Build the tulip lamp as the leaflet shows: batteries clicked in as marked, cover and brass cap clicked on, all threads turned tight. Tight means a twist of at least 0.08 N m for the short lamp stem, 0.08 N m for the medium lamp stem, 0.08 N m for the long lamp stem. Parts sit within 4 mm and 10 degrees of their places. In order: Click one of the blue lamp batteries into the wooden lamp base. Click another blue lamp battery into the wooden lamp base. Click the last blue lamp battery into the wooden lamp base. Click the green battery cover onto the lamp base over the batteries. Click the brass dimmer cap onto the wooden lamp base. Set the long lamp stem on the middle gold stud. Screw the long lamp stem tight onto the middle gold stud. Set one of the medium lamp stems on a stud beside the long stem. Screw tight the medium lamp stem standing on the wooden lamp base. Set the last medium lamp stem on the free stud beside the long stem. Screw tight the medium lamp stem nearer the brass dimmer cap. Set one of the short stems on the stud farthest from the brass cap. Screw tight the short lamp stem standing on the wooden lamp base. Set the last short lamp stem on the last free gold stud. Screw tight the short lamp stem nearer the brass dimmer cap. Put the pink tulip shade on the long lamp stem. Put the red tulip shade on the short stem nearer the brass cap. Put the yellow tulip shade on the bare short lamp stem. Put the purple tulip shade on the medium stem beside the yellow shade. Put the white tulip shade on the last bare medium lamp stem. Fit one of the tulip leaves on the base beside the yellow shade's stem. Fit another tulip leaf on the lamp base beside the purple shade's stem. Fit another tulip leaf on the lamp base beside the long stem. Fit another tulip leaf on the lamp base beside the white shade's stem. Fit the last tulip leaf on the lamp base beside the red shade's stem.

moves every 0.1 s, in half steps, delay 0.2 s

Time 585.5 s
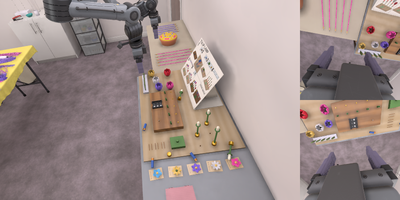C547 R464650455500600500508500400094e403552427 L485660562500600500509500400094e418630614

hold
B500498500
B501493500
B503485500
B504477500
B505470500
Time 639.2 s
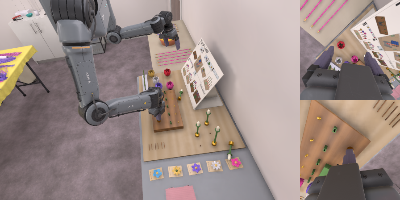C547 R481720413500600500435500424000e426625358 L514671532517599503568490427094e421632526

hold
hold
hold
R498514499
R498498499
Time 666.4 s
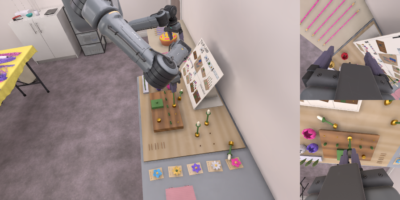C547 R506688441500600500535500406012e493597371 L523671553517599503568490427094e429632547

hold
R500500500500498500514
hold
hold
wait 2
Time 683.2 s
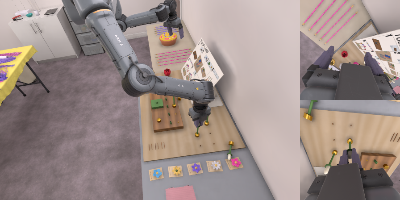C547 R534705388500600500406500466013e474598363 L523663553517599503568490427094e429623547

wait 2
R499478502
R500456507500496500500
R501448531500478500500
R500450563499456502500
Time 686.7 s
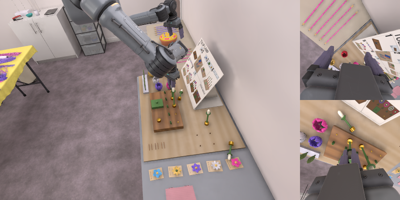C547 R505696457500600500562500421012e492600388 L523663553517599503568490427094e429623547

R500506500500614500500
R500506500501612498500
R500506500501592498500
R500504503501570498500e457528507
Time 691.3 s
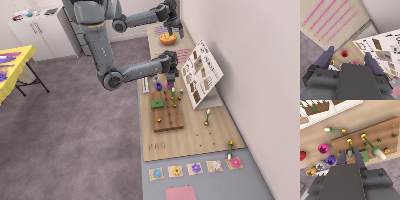C547 R505696457501600500515500401026e438624404 L523663553517599503568490427094e429624547

R500500500500432500500
hold
hold
R499500502500500500500
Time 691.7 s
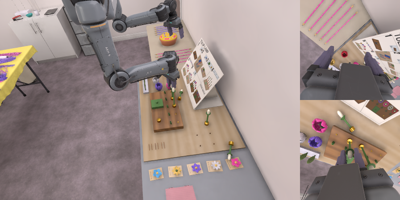C547 R505696457501600500569500428026e443624402 L523663553517599503568490427094e429624547

hold
R500500500500506500500
R500500500500544500500
R500500500500588500500
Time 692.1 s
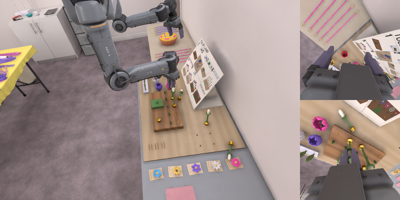C547 R505696457500600500570500429012e443624403 L523663553517599503568490427094e429624547

R500500500500608500500
R500500500500612500500
R500500500500610500500
R500500500502610501500
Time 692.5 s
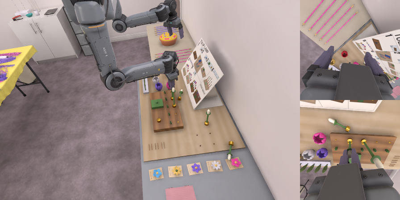C547 R505696457501600500511500401012e435624404 L523663553517599503568490427094e429624547

R500500500502612501500
R500500500500612500500
R501500498500612500500
R501500498502610501500
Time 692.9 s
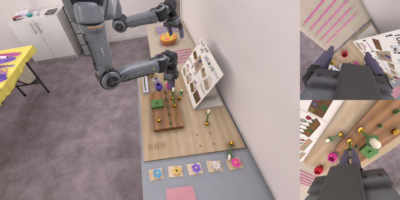C547 R505696457500600500440500420012e432624406 L523663553517599503568490427094e429624547

R500500500502610501500
R500500500500612500500e495498514
R498500499500612500500
R498500499500612500500
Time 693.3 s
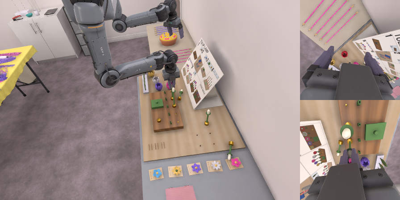C547 R505696457500600500400500494012e430624410 L523663553517599503568490427094e429624547

R498500499500610500500
R498500499501610498500
R500500500501612498500
R500500500500606500500e503496565
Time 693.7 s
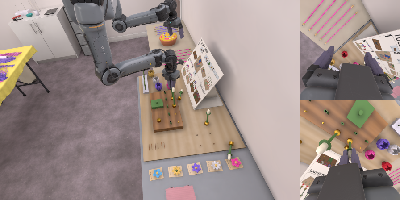C547 R505696457500600500438500579012e430624417 L523663553517599503568490427094e429623547

R498500499500568500500
R497500500500524500500
hold
hold
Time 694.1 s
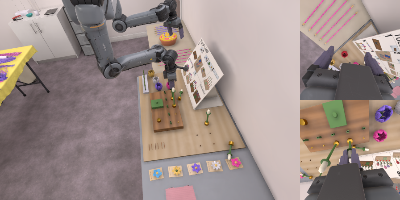C547 R505697457500600500497500600012e431623426 L523663553517599503568490427094e429623547

R498500499500498500514
hold
hold
hold
R500500500
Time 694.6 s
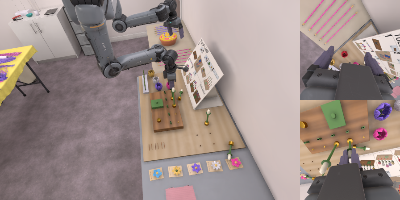C547 R505697457500600500498500600018e431623426 L523663553517599503568490427094e429623547

R502500501
R502500501500494500500
R503500500500456500500
R503500500500412500500
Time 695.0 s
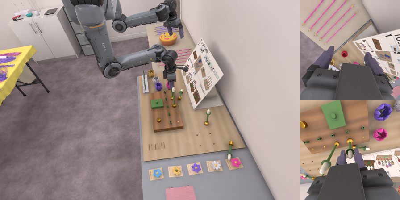C547 R505697457500600500495500600026e431623426 L523663553517599503568490427094e429623547

R501500498500392500500
R500500500500388500500
R500500500500388500500
R500500500502390501500
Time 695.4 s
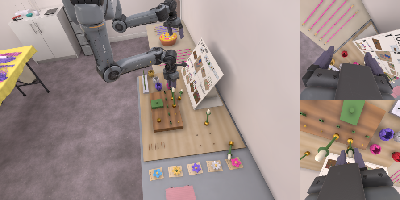C547 R505697457500600500436500577026e431624419 L523663553517599503568490427094e429623547

R500500500502390501500
R500500500501390498500
R500500500500388500500
R500500500502390501500
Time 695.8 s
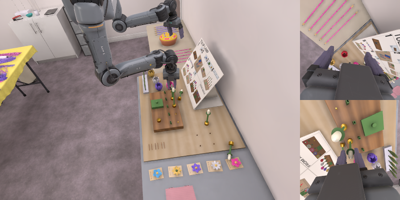C547 R506697457501600500401500490026e430624411 L523663553517599503568490427094e429623547

R500500500502390501500
R497500500500388500500
R500500500500388500500
R503500500500390500500e521500489
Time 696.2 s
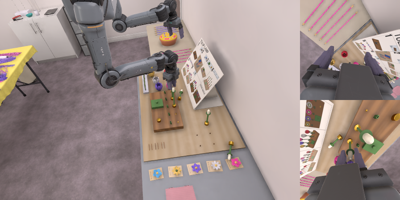C547 R505697457500600500434500425026e431624408 L523663553517599503568490427094e429623547

R502500501500390500500
R500500500499390502500
R500500500500390503500
R500500500500394503473
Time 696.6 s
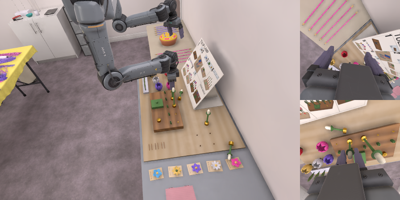C547 R505697457501600500525500403026e436624404 L523663553517599503568490427094e429623547

R500500500500432500500
R500500500500476500500
hold
hold
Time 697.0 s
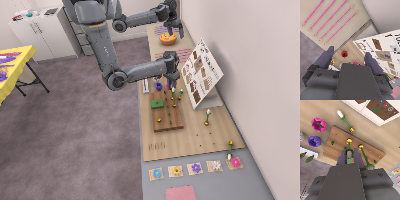C547 R505697457500600500571500429013e440623403 L523663553517599503568490427094e429623547

hold
R501500498500506500500
R501500498500544500500
R501500498500588500500
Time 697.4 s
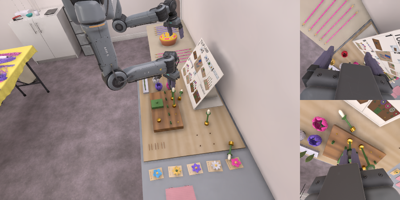C547 R505697457500600500569500428012e440624404 L523663553517599503568490427094e429623547

R501500498500608500500
R501500498500612500500
R501500498500612500500
R501500498500612500500
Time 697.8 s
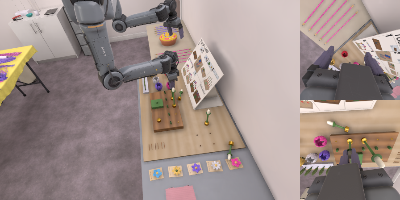C547 R505697457500600500501500400012e434624405 L523663553517599503568490427094e429623547

R500500500500612500500
R500500500500612500500
R500500500502610501500
R500500500503612500500
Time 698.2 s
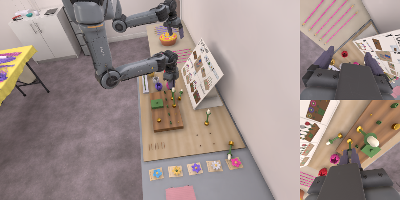C547 R505697457501600499432500427012e431624407 L523663553517599503568490427094e429623547

R502500501501612498500e495500516
R503500500500610500500
R503500500501612498500
R503500500501612498500
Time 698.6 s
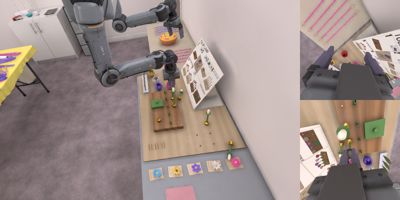C547 R505697457500600499401500515012e430624412 L523663553517599503568490427094e429623547

R503500500501610498500e498500532
R503500500501610498500
R503500500501612498500
R503500500501606498500e499494550
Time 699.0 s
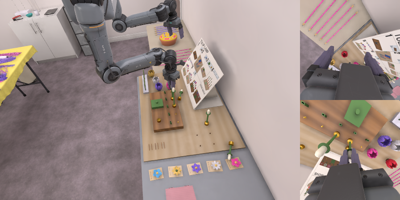C547 R505697457500600500438500579012e431624417 L523663553517599503568490427094e429623547

R503500500501568498500
hold
hold
R503500500501500498514
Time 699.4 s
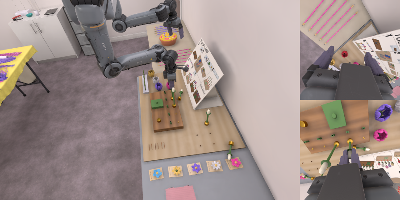C547 R505697457499600500497500600012e431623426 L523663553517599503568490427094e429623547

hold
hold
hold
hold
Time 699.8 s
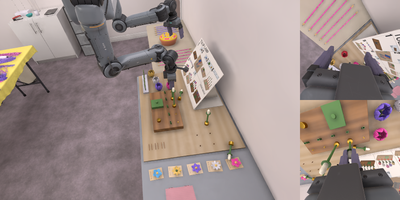C547 R505697457500600500498500600024e431623426 L523663553517599503568490427094e429623547

hold
R500500500500494500500
R500500500498456499500
R500500500498412499500
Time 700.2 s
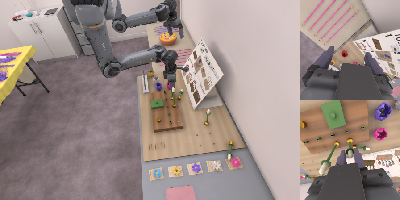C547 R505697457500600501497499600026e431623427 L523663553517599503568490427094e429623547

R498500499500392500500
R500500500502388501500
R499500502502388501500
R500500500500390500500
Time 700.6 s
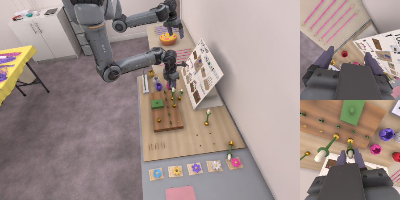C547 R505697457500600500428500569026e430624417 L523663553517599503568490427094e429623547

R498500499500390500500
R500500500500388500500
R500500500502388501500
R500500500502390501500
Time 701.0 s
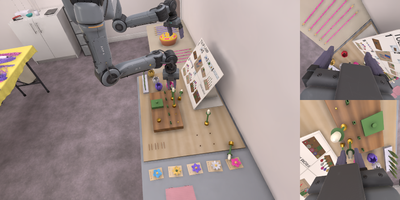C547 R505697457500600500400500501026e430624412 L523663553517599503568490427094e429623547

R500500500500390500500
R500500500500388500500
R502500501502390501500
R500500500502390501500e520500487
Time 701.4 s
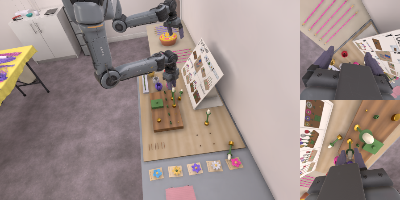C547 R505697457500600500443500418026e431624407 L523663553517599503568490427094e429623547

R500500500500388500500
R502500497500390500500
R500500500499390502500
R499500502499394502473
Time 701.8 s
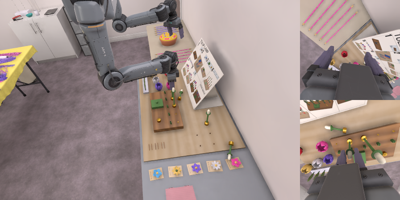C547 R505697457501600500515500401026e435624405 L523663553517599503568490427094e429623547

R500500500500432500500
R500500500502476501500
hold
hold
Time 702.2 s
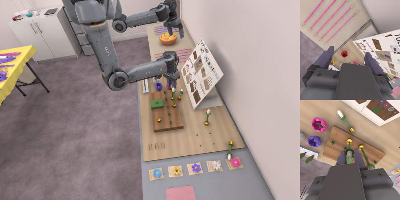C547 R505697457500600500570500429026e441623403 L523663553517599503568490427094e429623547

hold
R501500498500506500500
R501500498498544499500
R501500498498588499500
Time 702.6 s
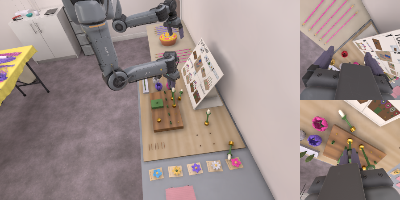C547 R505697457500600501569501428012e441623403 L523663553517599503568490427094e429623547

R501500498500608500500
R501500498500612500500
R501500498500612500500
R501500498500610500500
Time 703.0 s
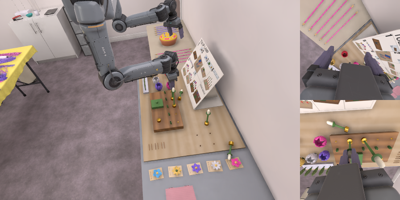C547 R505697457500600500511500401012e436624405 L523663553517599503568490427094e429623547

R501500498500610500500
R501500498500612500500
R501500498500612500500
R501500498502612501500
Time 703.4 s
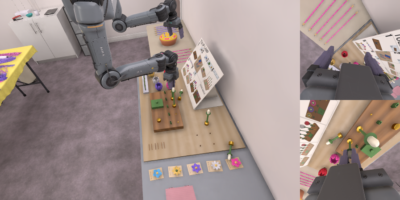C547 R505697457500600500432500427012e432624407 L523663553517599503568490427094e429623547

R501500498503610500500
R501500498501610498500
R501500498500612500500e501500518
R501500498500612500500
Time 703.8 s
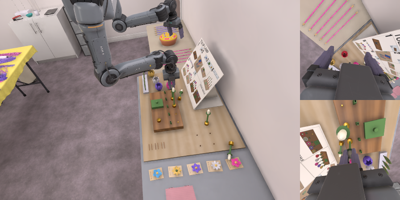C547 R505697457500600500400500504012e430624411 L523663553517599503568490427094e429623547

R501500498501612498500
R501500498501612498500
R501500498500610500500
R501500498500606500500e503496548
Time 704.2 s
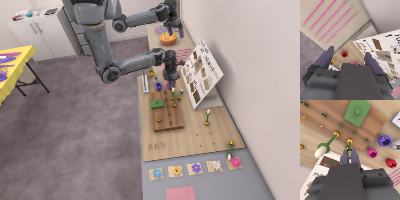C547 R505697457500600500439500579012e430624417 L523663553517599503568490427094e429623547

R500500500498568499500
R500500500500524500500
hold
hold
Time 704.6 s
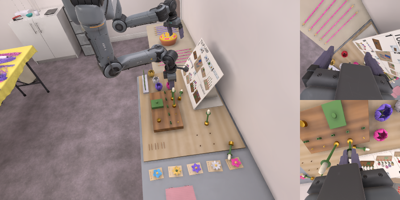C547 R505697457500600500497500600012e431623427 L523663553517599503568490427094e429623547

R501500498500498500514
hold
hold
hold
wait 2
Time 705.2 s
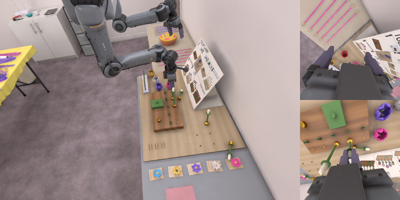C547 R505697457500600500497500600019e431623427 L523663553517599503568490427094e429623547

R499500502500494500500
R500500500500458500500
R500500500500414500500
R500500497500392500500
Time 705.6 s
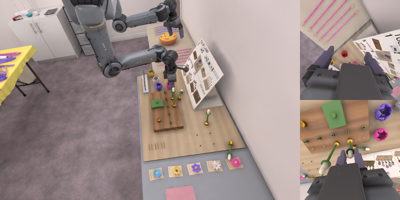C547 R505697457500600500495500600026e431623426 L523663553517599503568490427094e429623547

R500500500500388500500
R500500500501388498500
R500500500502388501500
R500500500502390501500
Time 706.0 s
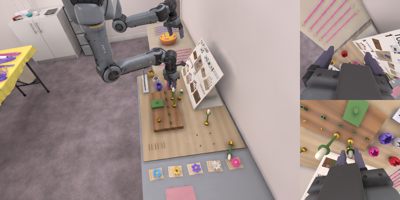C547 R505697457500600499428500569026e431624417 L523663553517599503568490427094e429623547

R502500501500390500500
R499500502500390500500
R500500500502390501500
R500500500502388501500
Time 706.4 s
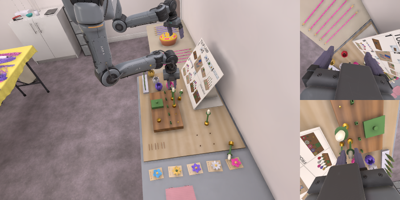C547 R505697457500600499402500479026e431624410 L523663553517599503568490427094e429623547

R500500500500388500500
R500500500500390500500e516500482
R500500500502390501500
R501500498502390501500
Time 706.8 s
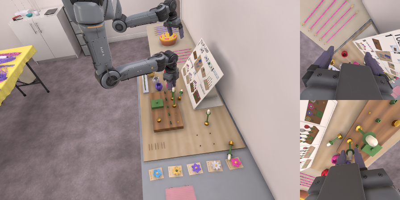C547 R505697457500600500452500412026e433624406 L523663553517599503568490427094e429623547

R499500502500390500500
R500500500500388500500
R501500498499394502474
R500500500499432502500e529500495
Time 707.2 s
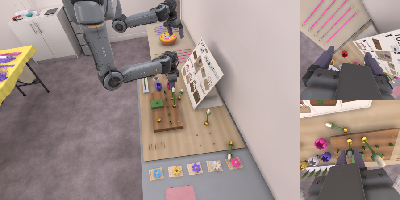C547 R505697457501600500535500406026e438624403 L523663553517599503568490427094e429623547

hold
hold
hold
R501502498500500500500
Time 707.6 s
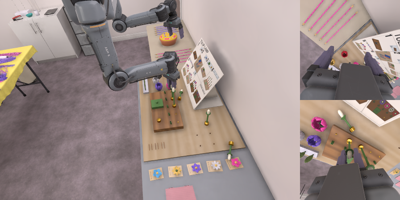C547 R506697457500600500570500429017e442624403 L523663553517599503568490427094e429624547

R501502498500506500500
R501502498500544500500
R501502498500588500500
R501502498500610500500
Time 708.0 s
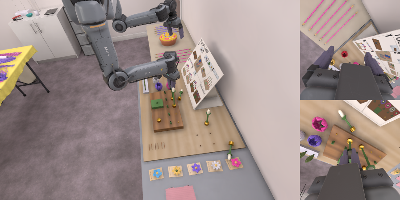C547 R505697457500600500569500428012e441624403 L523663553517599503568490427094e429623547

R501502498500614500500
R501502498500614500500
R501502498500614500500
R501502498500614500500
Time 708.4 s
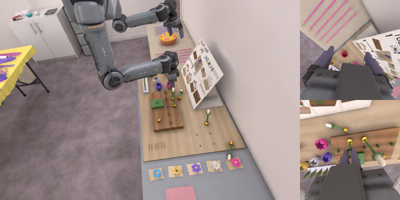C547 R505697457500600500502500400012e435624405 L523663553517599503568490427094e429624547

R501502498500616500500
R501502498500616500500
R501502498502614501500
R500502500503614500500
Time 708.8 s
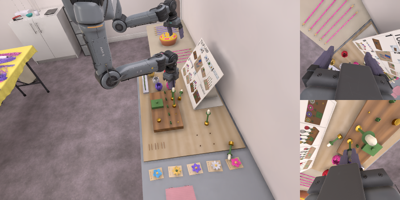C547 R505697457500600500425500434012e431624408 L523663553517599503568490427094e429624547

R500502500501616498500
R501502498500616500500e499500524
R503502500501614498500
R501502498501614498500
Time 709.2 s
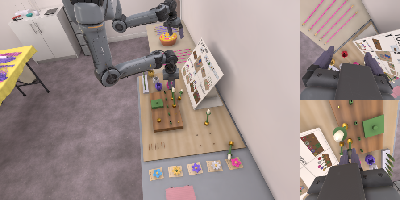C547 R505697457500600500403500525012e430624413 L523663553517599503568490427094e429623547

R503502500501616498500
R503502500501616498500e499496547
R501502498501612498500
R500502497500574500500
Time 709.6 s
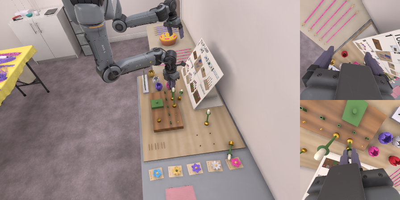C547 R505697457500600500445500584013e431624420 L523663553517599503568490427094e429623547

hold
hold
hold
R500500500500538500500
